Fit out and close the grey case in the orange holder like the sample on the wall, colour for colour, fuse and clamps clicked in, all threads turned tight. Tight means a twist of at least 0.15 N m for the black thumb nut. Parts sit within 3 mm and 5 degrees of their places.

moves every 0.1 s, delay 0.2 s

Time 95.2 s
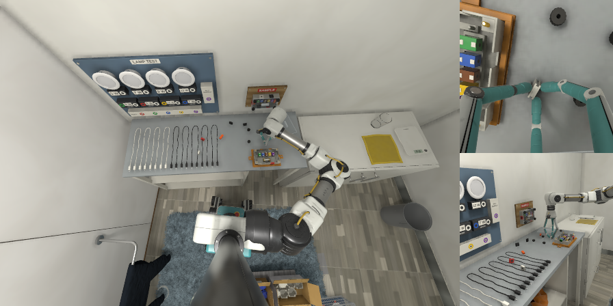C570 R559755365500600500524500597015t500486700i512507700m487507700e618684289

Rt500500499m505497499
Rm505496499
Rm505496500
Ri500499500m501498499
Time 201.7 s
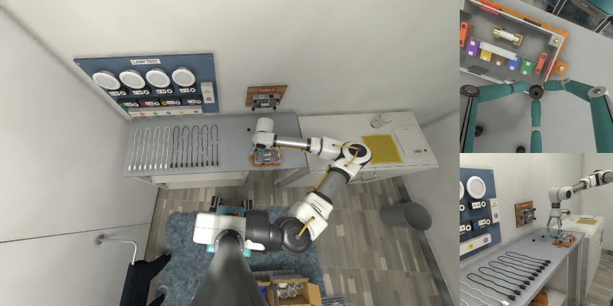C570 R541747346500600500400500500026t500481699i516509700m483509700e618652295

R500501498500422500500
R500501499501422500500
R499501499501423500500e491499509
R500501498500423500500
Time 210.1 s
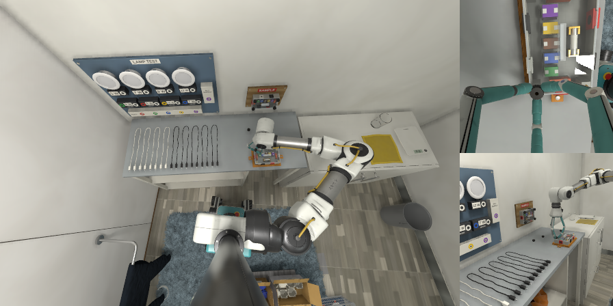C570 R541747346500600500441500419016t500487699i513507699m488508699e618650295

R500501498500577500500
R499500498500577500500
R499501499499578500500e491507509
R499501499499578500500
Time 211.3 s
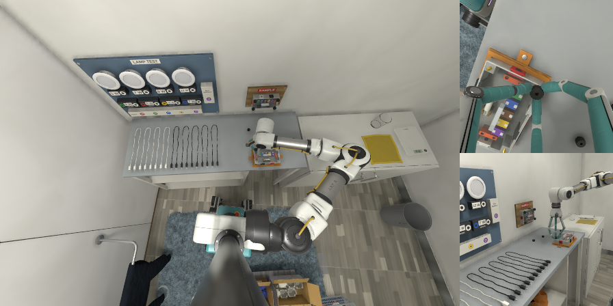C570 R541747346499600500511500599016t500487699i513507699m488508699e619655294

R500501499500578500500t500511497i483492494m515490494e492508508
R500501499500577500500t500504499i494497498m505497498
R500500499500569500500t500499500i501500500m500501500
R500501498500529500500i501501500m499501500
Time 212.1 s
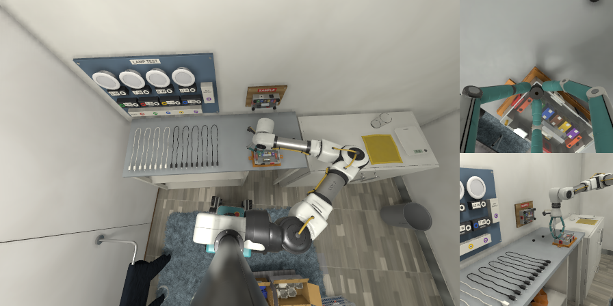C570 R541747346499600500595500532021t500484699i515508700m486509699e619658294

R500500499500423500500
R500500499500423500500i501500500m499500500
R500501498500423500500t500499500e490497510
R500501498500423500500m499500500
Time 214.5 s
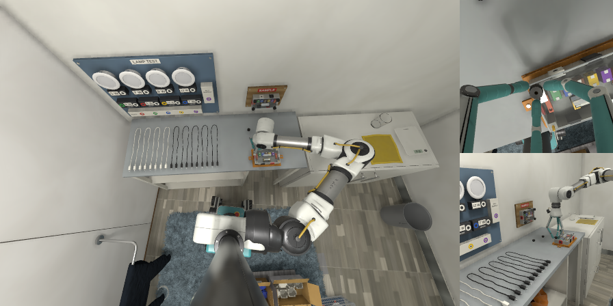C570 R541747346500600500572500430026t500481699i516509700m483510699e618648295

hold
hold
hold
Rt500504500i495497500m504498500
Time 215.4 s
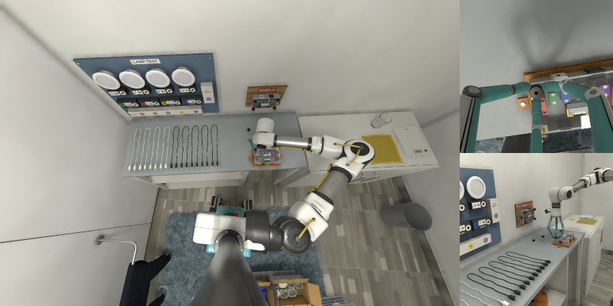C570 R541747346500600500579500439019t500484700i514508700m486508700e618648295

R499501499500565500500t500517494i478488491m518488491e491507509
R499501499500571500500
R500501499500573500500
R500501499500574500500t500514495e491507509
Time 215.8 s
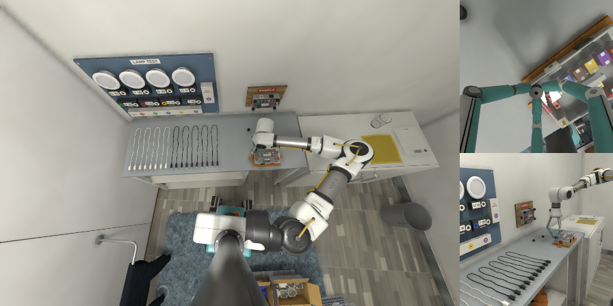C570 R541747346500600500534500406016t500485699i513507699m489508699e618649296

R500501499500574500500
R500501499500574500500
R500501499500573500500e492507508
R500501499500573500500
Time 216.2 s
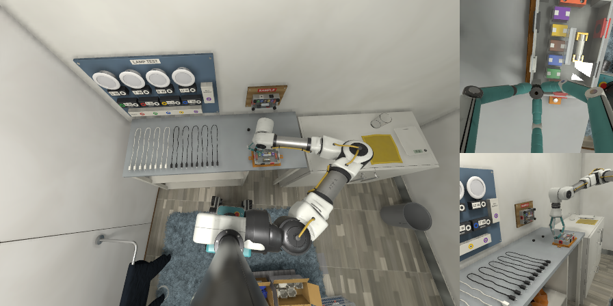C570 R541747346500600500453500412016t500486699i513507699m489508699e618650296

R500501499499574500500
R500501499499574500500i478490491m517487492e491507509
R501501499500574500500
R501501499500574499500
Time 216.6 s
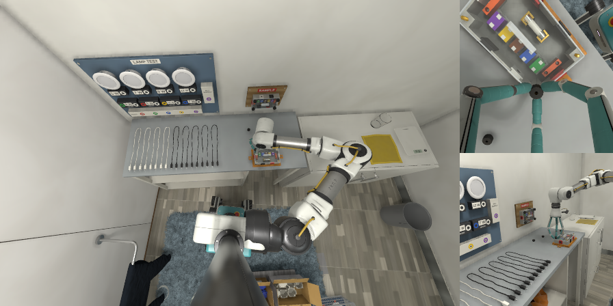C570 R541748346500600500403500475016t500486699i513507699m489508699e618652296

R501501499500574499500e492507508
R501501499500571500500
R500501499500557500500
R500501499500541500500t500516494i476487490m520486491
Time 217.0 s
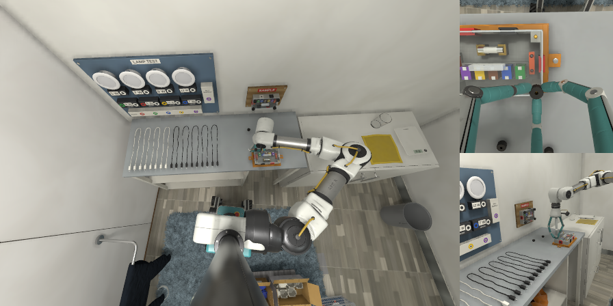C570 R541747346500600500417500555016t500486698i513507699m488507699e618653295

R500501499500529500500t500519493i473486488m523484489
R500501498500523500500t500514495i479490492m517487492
R500501498500521500500t500517494i476489490m519486491e492502508
R500501498500521500500t500514495i478490492m517487492
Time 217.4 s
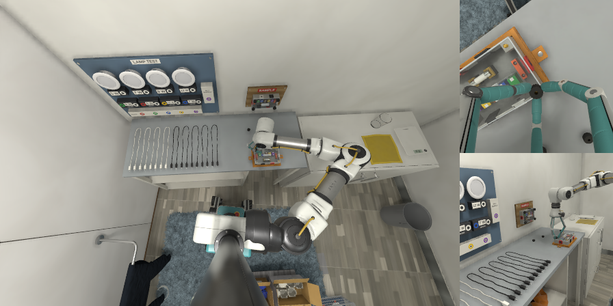C570 R541748346500600500452500588015t500485698i513507699m489507699e619654295

R500501498500521500500i479490492
R500501498500521500500
R501501498500521500500
R500501498500521499500
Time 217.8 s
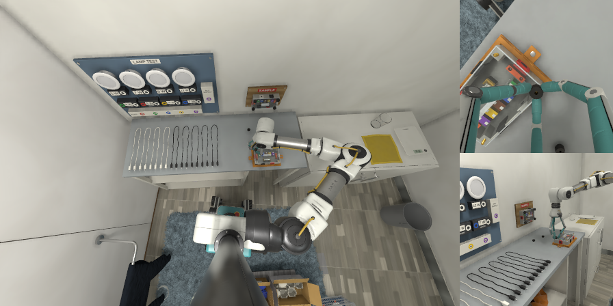C570 R541748346499600500474500597016t500485698i513507699m488507699e619654295

R500501498500521499500
R500501498500521500500t500515495i477489491m518486492
R500501498500521500500m518486491
R500501498500521500500t500517494i474488489m521484490
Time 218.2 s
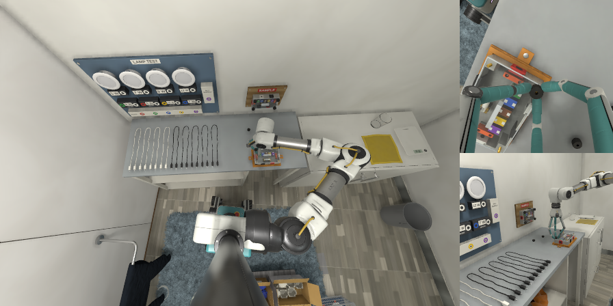C570 R541748346500600500498500600016t500486698i513507699m489508699e619655295

R500501498500521500500t500520493i471487487m523482488e491502509
R500501498500521500500t500521492i470486486m524481487
R500501498500521500500
R500501499500521500500
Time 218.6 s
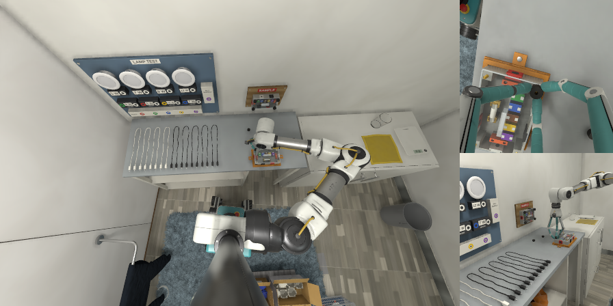C570 R541748346499600500522500598015t500486698i513507699m489508699e619656294

R500501499500521500500
R500500499500520499500i469487486
R500501498500517499500
R500501498500512500500i469489487m523480488
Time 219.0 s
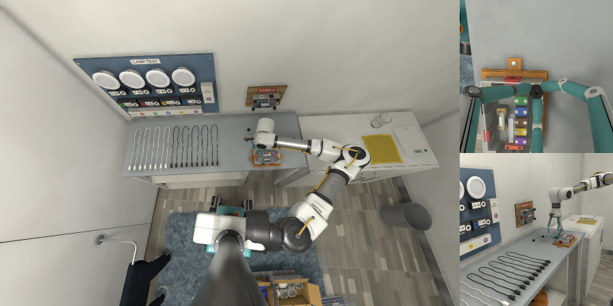C570 R541747346499600500544500590015t500486698i513506699m490508698e619656294

R500501498500509500500
R500501499500508500500m522479487
R500501499500508500500
R500500499500507500500i468490486m522478487
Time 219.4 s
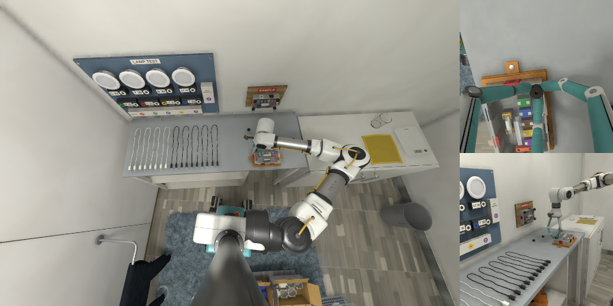C570 R541747346499600500557500582015t500486698i514506699m490508698e619656294

R500500498500507500500
R500501498500507500500
R500501498500508499500
R500501498500508499500t501520492i467491486m521477487
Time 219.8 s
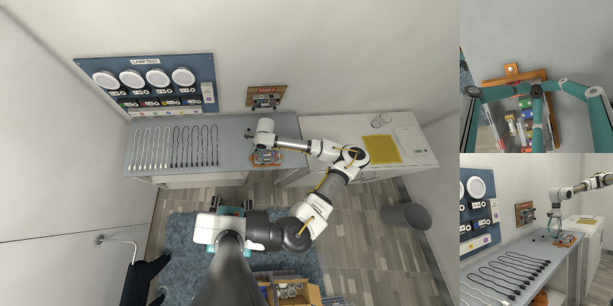C570 R541747346499600500563500578015t500486698i514506699m490508698e620657294

R500500499500507500500
R500500499500507500500e491500509
R500500498500499500500
hold
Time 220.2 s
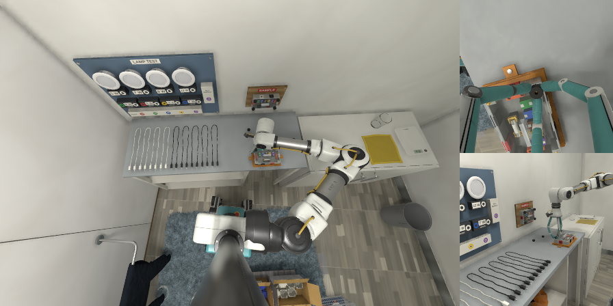C570 R541747346500600500569500572015t500486698i513506699m489508698e620657294

hold
hold
hold
R500501498500503500500
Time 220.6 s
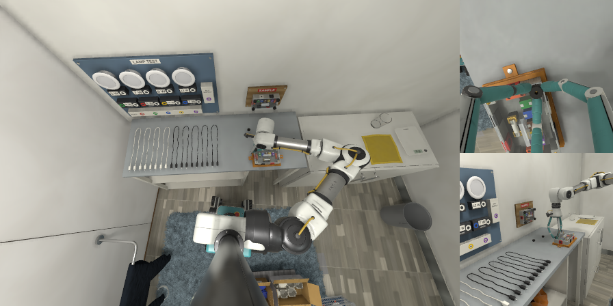C570 R541747346500600500568500574015t500486698i513507699m489507698e619656294

R500501498500505500500
R500500498500505500500
hold
Rt501520492i467491486m521477487
Rt501520492i467492486
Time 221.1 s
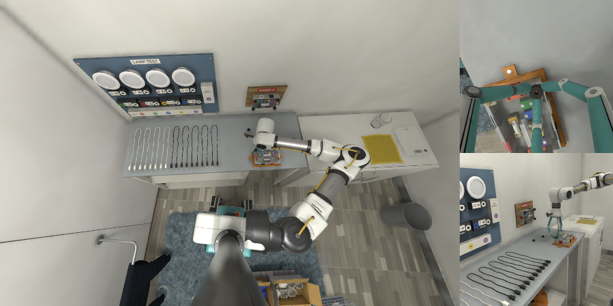C570 R541748346499600500570500572015t500486698i513507699m489508698e620656294

R500500498500500500500t501520492m521476487
Rt501520493
hold
hold
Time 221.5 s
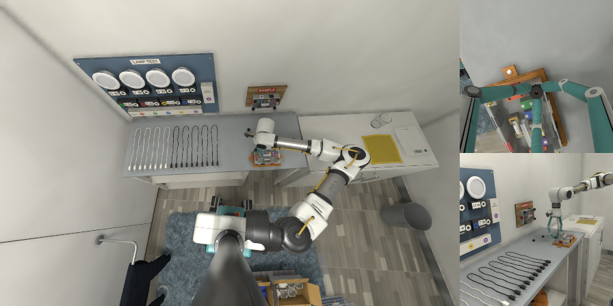C570 R541747346499600500570500571015t500486698i513507699m489507698e620656294

hold
Rt501510497i483496495m511488495
Rt500501500i500500501m500500501
R500501498t500499500i501501500m499500500
Rt500498500m498500500
Ri500501499m498500499
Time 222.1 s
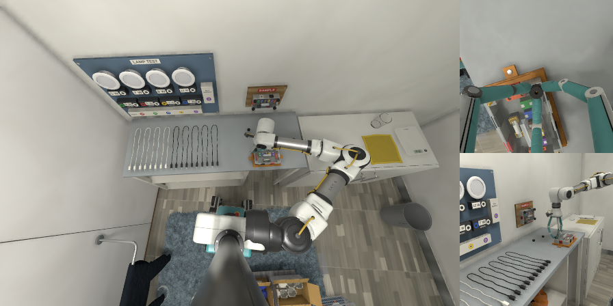C570 R541747346499600500570500571017t500485698i514507700m489508699e620656294

Rt500498499i501502499m498501499
Rt500497500i503503500m497501500
hold
Ri503502500m497501500
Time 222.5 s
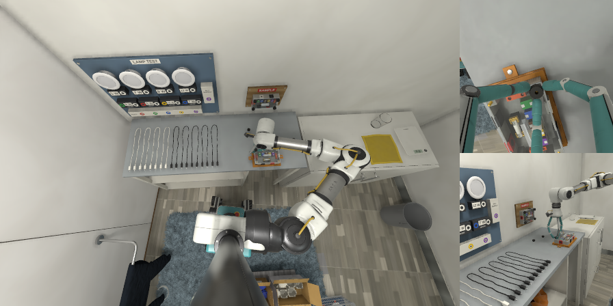C570 R541747346499600500571501571022t500482698i516509699m486509698e620657294

Rt500498501m497501501
hold
Rt500498501m498501501
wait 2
R499499499
R499497499
R500492500500498500500
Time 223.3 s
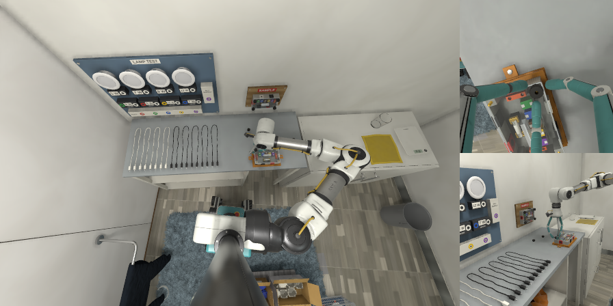C570 R541747346499600500571501571031t500478700i519511699m481511700e620657294

R501486502500494500500
R504484507500485500500
R507486514501473500500
R512492522501460499500
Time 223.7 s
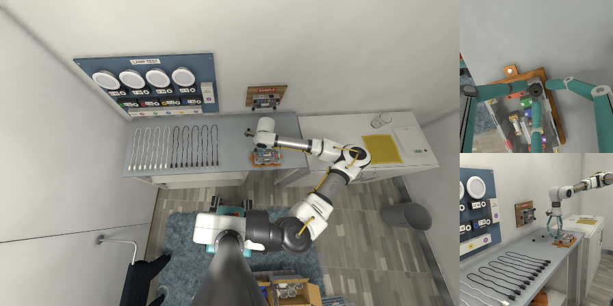C570 R541745346499600500569501572031t500478700i519511699m481511700e620655294

R515496530501447499500e485497515
R517499535500439499500e483498517
R518500538500433500500e480499519
R519500539500431500500e479502520
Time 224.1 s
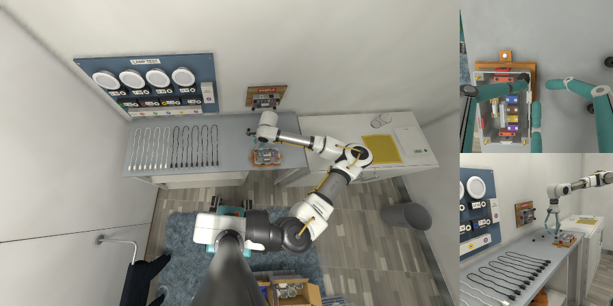C570 R545741353499600500536500593031t500478700i519511699m481511700e619653294

R519500539501430500500e478504520
R518501539501430500500e475505523
R518500539501431499500e472506525
R518502536501434499500e472508524
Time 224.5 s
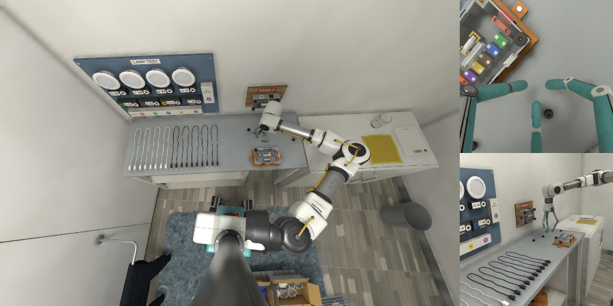C570 R551742366499600499461500592031t500478700i519511699m481511700e616652297

R516503532501441499500e471509524
R513508525501452500500
R508512518501466500500
R505513510501479500500
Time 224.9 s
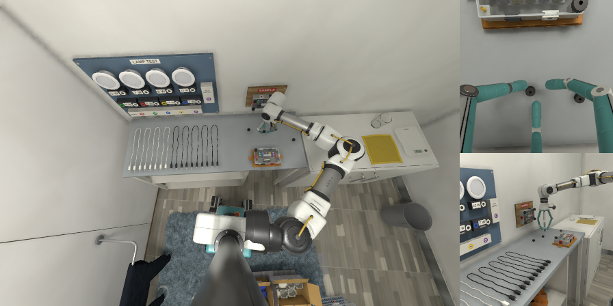C570 R557742378500600499409500541031t500478700i519511699m481511700e612652300

R502511504501489499500
R501507500
hold
R500502499500500500500
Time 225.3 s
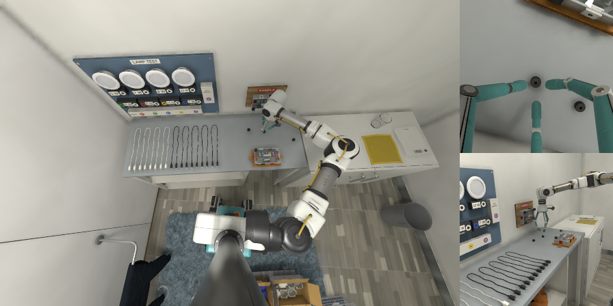C570 R559745384499600500401499511031t500478700i519511699m481511700e610654302

R500501498
hold
hold
R500505498
